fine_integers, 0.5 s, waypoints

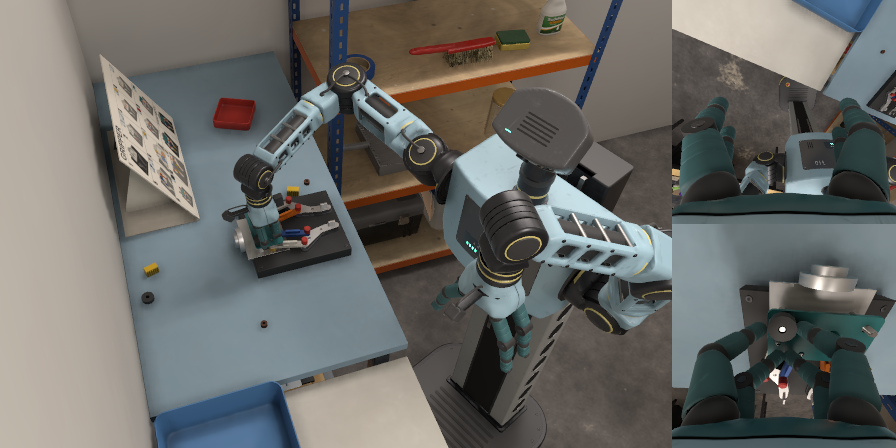R 344 -475 87, -8 2 -100, -29 -96 1, 29, tips 18 -25 131, 19 20 131, -19 7 132, -19 -7 131. L 412 166 533, 0 0 -100, 0 -100 0, 112, tips 19 66 131, 19 -66 131, -19 -66 131, -19 66 131. Base. Camera 927 424 1375, -43 -48 -76, -76 65 2
34406,-47549,8674,-30979,4627,1319,2906,1824,-2546,13075,1857,1980,13123,-1857,674,13163,-1857,-711,13143,41154,16610,53265,-31411,-21,21,11170,1857,6609,13105,1857,-6609,13104,-1857,-6608,13104,-1857,6613,13102,0,0,0

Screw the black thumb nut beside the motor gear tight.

34569,-47565,8762,-30915,4490,1412,694,1825,-162,12146,1857,-1603,11182,-1857,-2512,10836,-1857,2363,10897,41165,16653,53252,-31405,-22,7,11170,1857,6609,13105,1857,-6609,13104,-1857,-6608,13104,-1857,6613,13102,6,-25,-7
